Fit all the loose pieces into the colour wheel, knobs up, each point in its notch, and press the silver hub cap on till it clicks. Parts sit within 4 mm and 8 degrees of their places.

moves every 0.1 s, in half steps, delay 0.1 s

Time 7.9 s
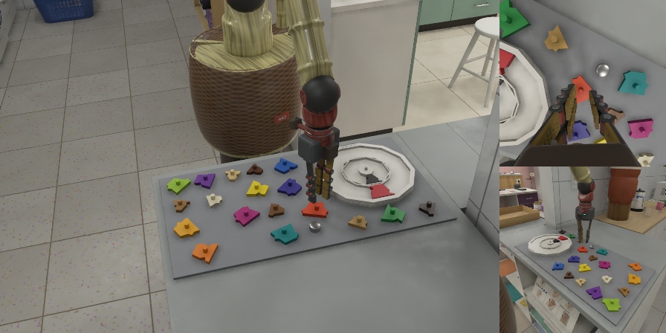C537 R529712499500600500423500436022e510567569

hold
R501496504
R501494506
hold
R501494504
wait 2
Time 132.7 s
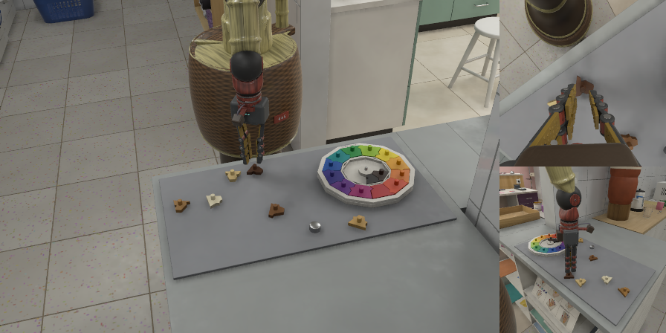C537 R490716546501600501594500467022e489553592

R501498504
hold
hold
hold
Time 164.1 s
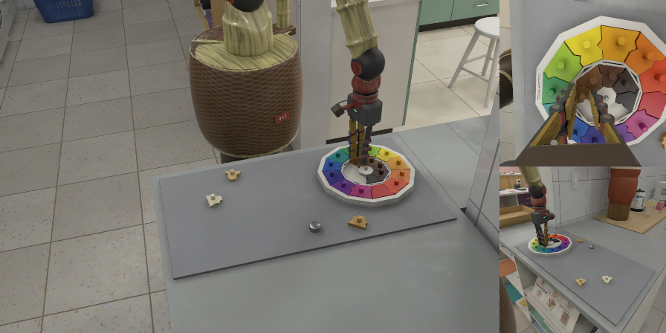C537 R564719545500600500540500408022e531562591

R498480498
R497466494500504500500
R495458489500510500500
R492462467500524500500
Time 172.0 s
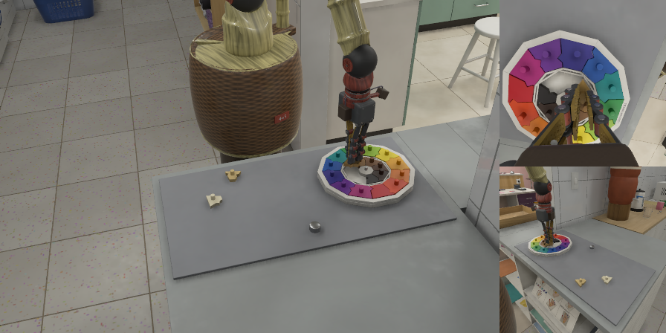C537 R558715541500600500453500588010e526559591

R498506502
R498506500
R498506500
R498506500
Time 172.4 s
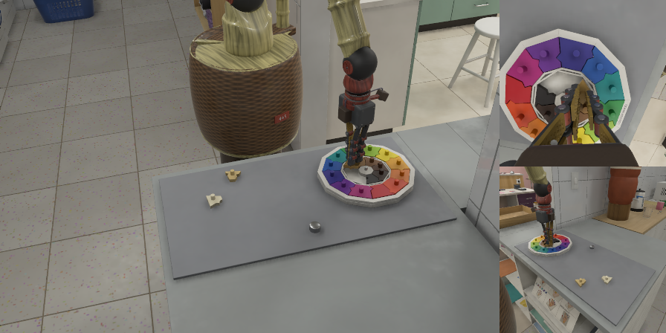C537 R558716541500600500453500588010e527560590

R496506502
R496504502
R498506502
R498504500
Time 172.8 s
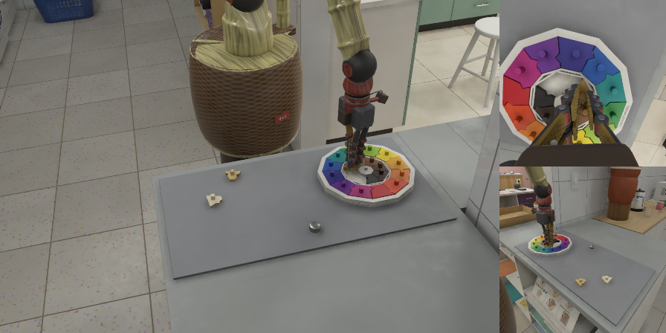C537 R558718541500600500453500588010e527561590

hold
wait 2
R498498502500500500514
R498498502500500500512
hold
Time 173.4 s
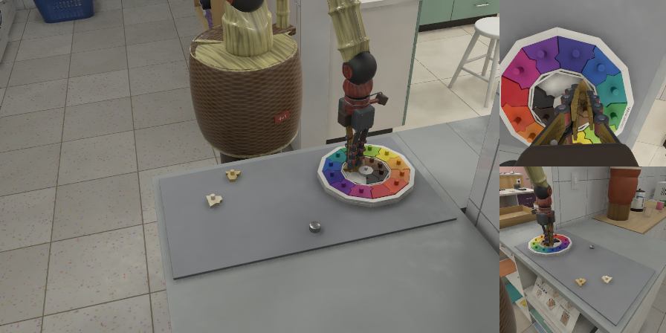C537 R558719541500600500453500588010e527562589

hold
hold
hold
hold
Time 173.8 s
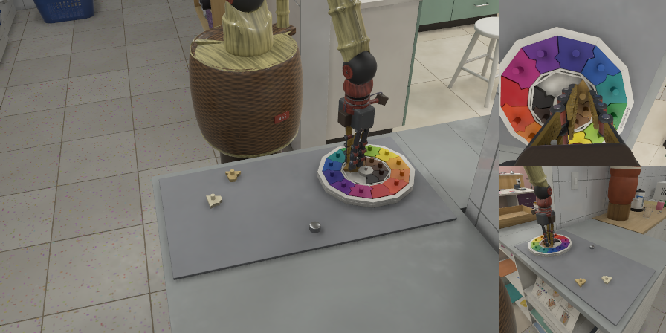C537 R558719541500600500453500588022e528562589

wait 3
R498490500
R496480501
R492466501500502500500
R482456500500506500500
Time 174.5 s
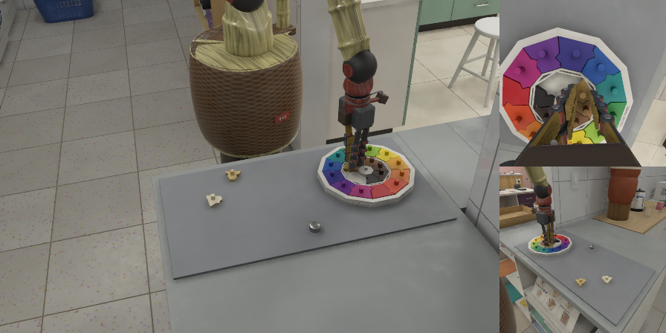C537 R558718541500600500453500588022e527561590

R460460499500514500500
R432474501500524500500
R399488501500536500500
R379494499500544500500
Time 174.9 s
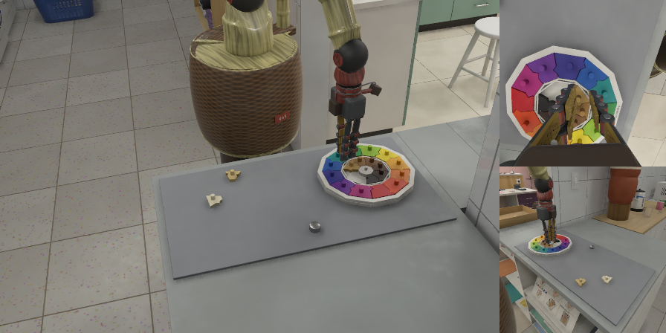C537 R550711541500600500462500593022e521556593

R367498501500548500500
R363498501500548500500
R363498501500550502500
R363498503500550502500
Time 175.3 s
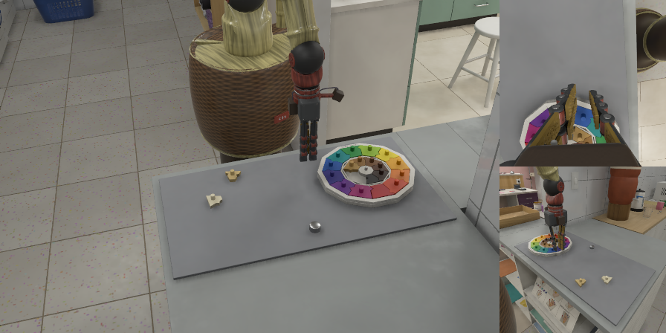C537 R523710541501600500495500600022e506552593

R363498503500550502500
R365498503501550504500
R375498502501546504500
R389502502501540504500
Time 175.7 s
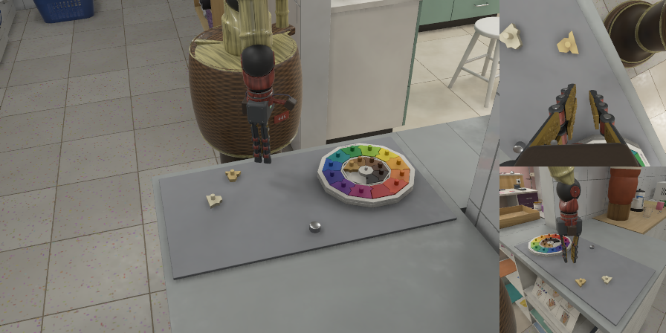C537 R494710541501600500532499595022e491551593

R417508500499530504500
R448514501498520502500
R476518501
R492518503
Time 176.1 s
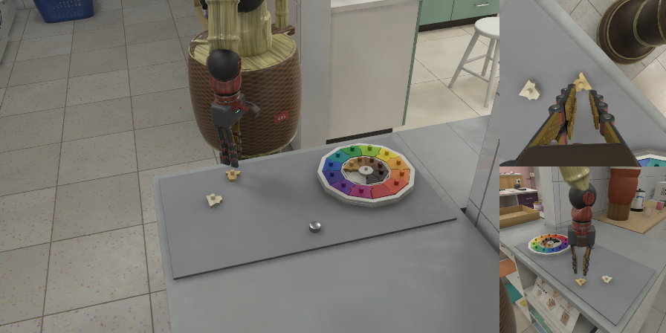C537 R476713541501600500553499585022e481552592

R498512502
R500504502500500502500
hold
hold
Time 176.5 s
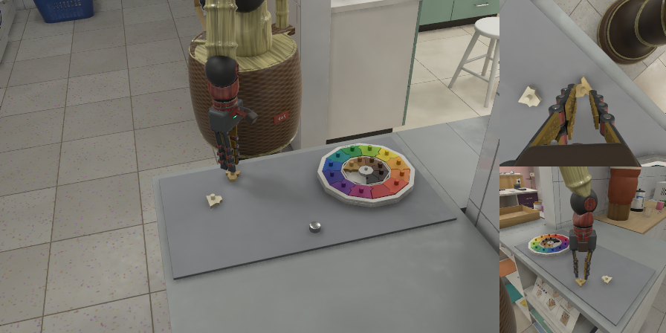C537 R475716541500600500554500584022e481554590

hold
hold
R502498504
hold
hold
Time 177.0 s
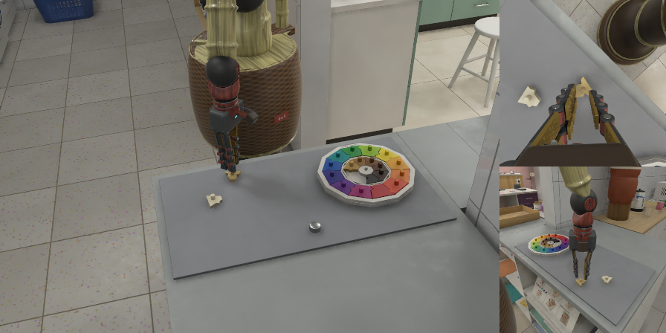C537 R475716541500600500554500584022e481554590

R501496504
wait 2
R500502502
R500510502
R501520504
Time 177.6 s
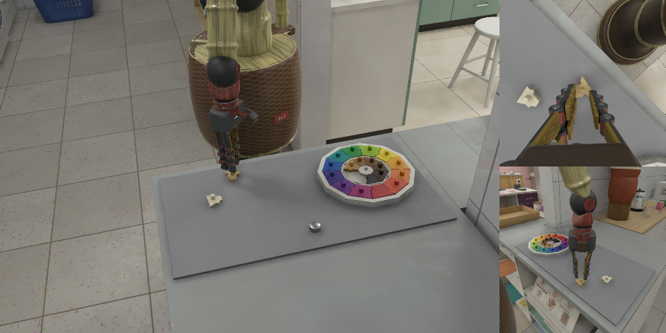C537 R475717542500600500554500584022e481555589

R501524504498500500484
R500520502
R500510502
R501504504
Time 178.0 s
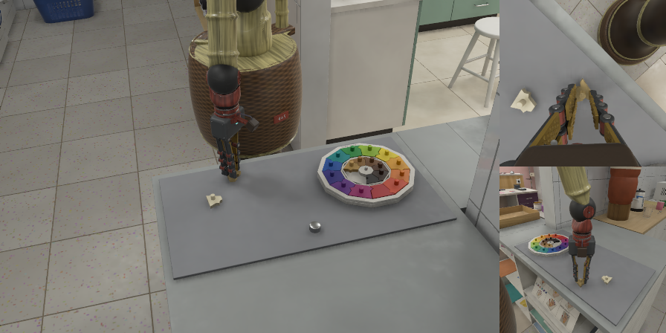C537 R475722542500600500554500584020e481558586

hold
hold
hold
R500498502500500500496
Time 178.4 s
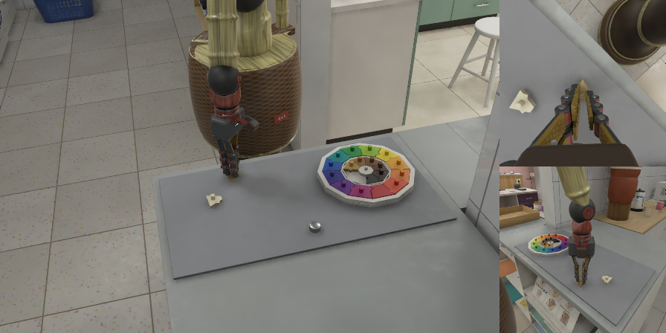C537 R475722542500600500553500584010e481558586

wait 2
R500486502
R502472502
R506448501500498500500
R514430502500492500500
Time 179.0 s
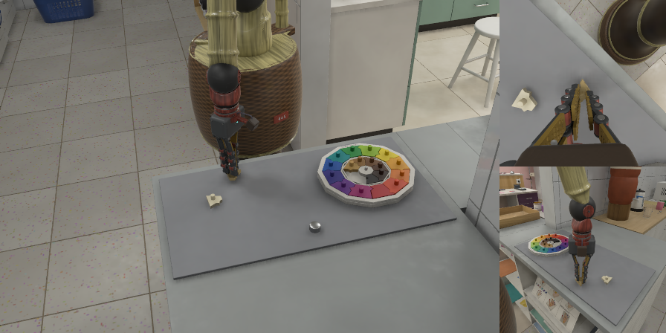C537 R475720542500600500554500584010e481557587

R536438499500476500500
R562460496502460500500
R590482491502444500500
R609494488500432500500
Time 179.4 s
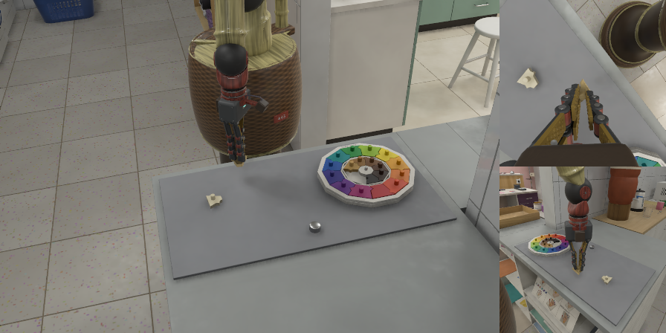C537 R483709541499600500539501592009e486550595

R620498491500424498500
R622496491500422498500
R622496491500422498500
R622498491502422498500
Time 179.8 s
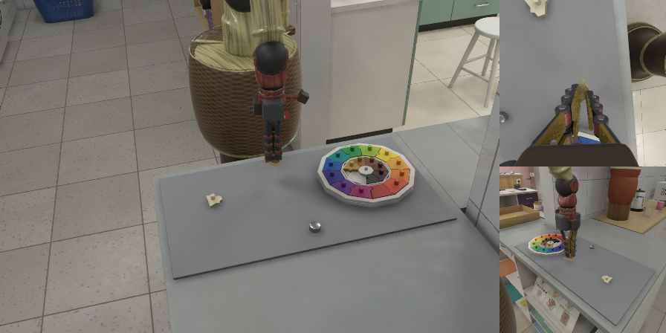C537 R507708538498600500487500599009e498551594

R622498491501420496500
R622498489499420496500
R620498491499422496500
R616498491500426498500
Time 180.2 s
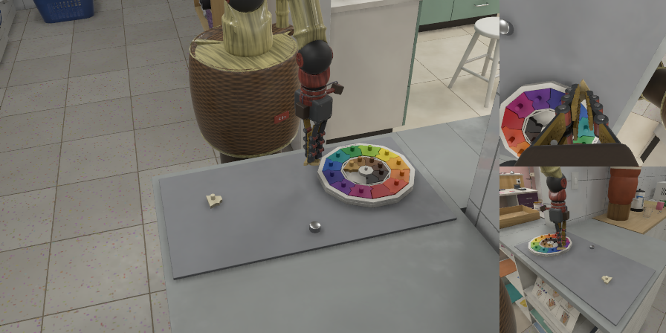C537 R533708536499600500434499575009e511553592

R598498492500438498500
R574502495500450498500
R544512498501468496500
R520518497500484498500
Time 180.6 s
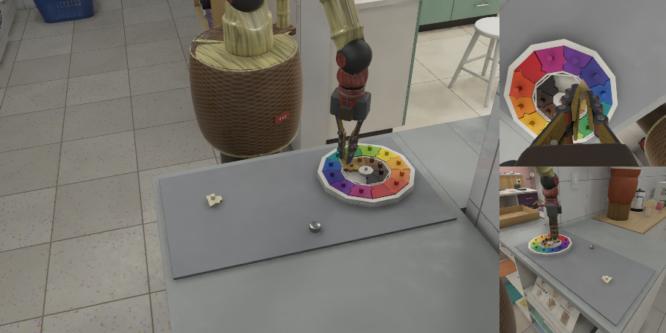C537 R554709534499600500407499538009e522557591

R504522499
R500520500
R498514500500500498500
R498506500
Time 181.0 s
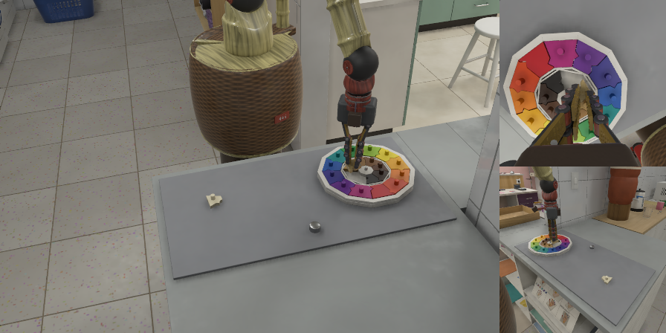C537 R557713533499600500405500531009e525561588

hold
hold
hold
hold
R498498500
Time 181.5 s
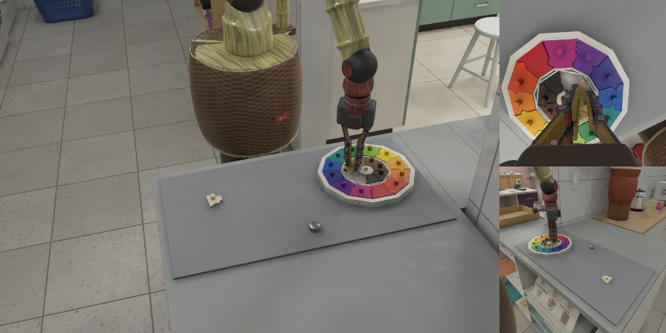C537 R557714533500600500405500531009e525561588

R496498501
hold
R496496501
hold
hold
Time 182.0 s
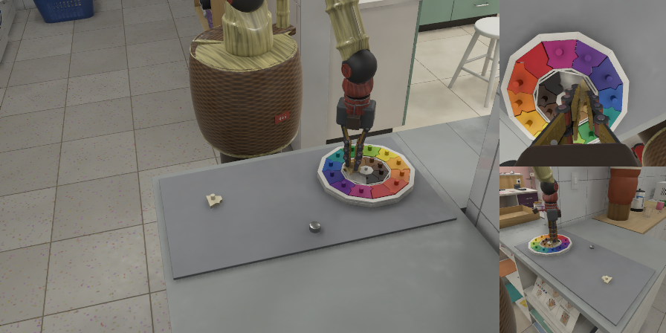C537 R556715533500600500405500531009e525561588

hold
R498500500500496500500
R498502500500494500500
R498504502
R498506502500498500500
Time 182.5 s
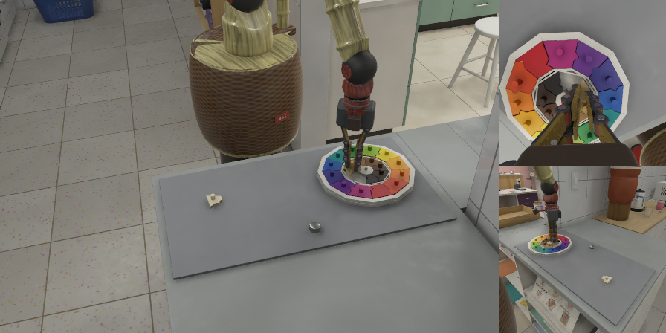C537 R556715533500600500404500529009e525562587

R496506502
R498506500
R498506500
R498506502
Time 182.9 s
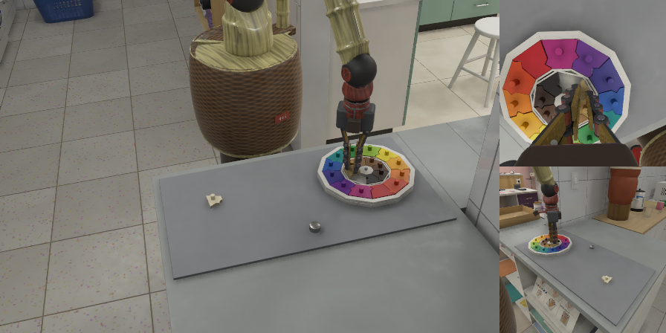C537 R556717533500600500404500528009e525563586

R498506502
R498506502
hold
hold
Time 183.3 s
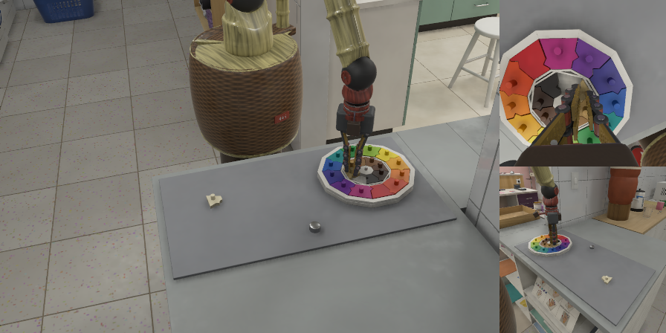C537 R556719533500600500404500528009e526564586

hold
R498498500500500500514
R498498500500500500512
hold
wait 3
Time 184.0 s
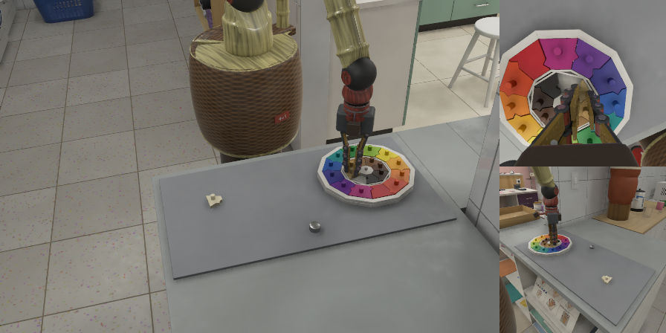C537 R556719533500600500404500528015e526564585

hold
hold
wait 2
R498490502
R496480501
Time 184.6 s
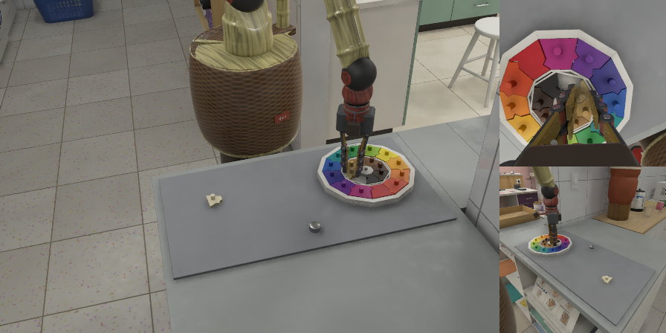C537 R556719533500600500404500528022e526564585

R492466499
R484456498
R461460495
R432474490
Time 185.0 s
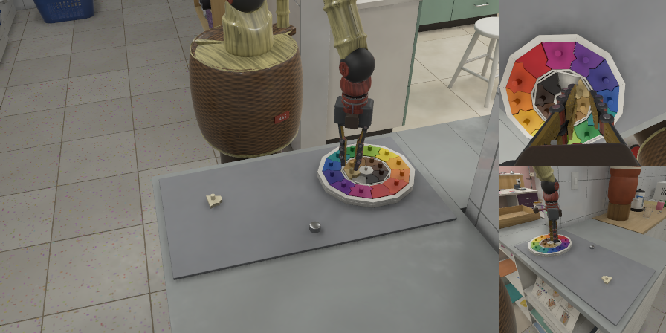C537 R554712533500600500404500528022e524560588

R401490484
R382496479
R372498476
R368496476
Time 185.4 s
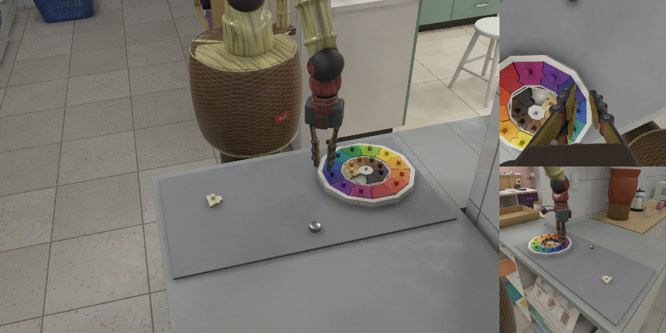C537 R533710529501600500404501528022e513557588

R368496478
R368498478
R368498478
R368498478
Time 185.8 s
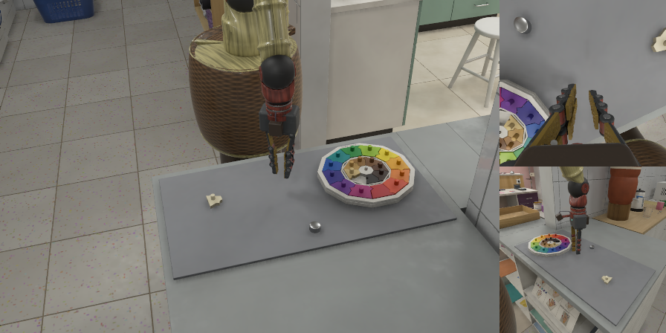C537 R505710524501600500404501528022e498556585

R369496480
R370498480
R381498481
R395502483
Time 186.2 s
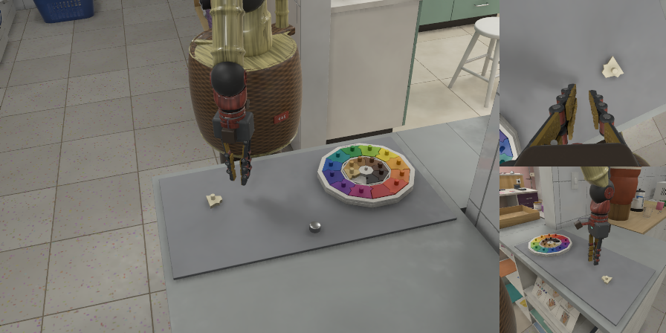C537 R477711519501600500404501528022e484558582

R422508488
R451516494
R477518497
R492518501
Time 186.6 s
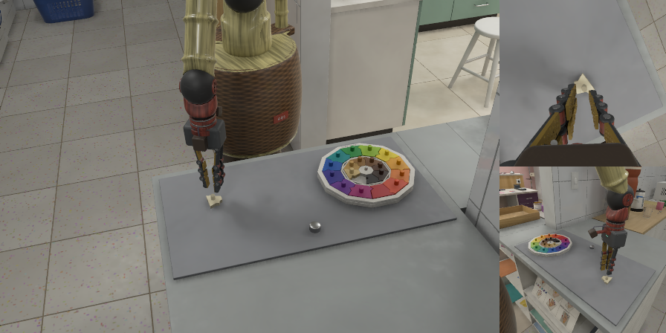C537 R463713516501600500404501528022e475561580

R498510502
R500502502
R500498502
hold
hold
